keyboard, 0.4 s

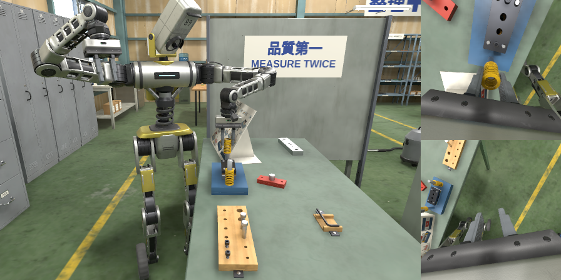R -338 70 907, 18 96 -24, -80 0 -60, 32. L 77 369 1134, -1 100 1, -100 -1 0, 31. Base. Camera 509, 0 30 95, 100 0 0

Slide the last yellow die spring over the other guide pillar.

L> f43 x10
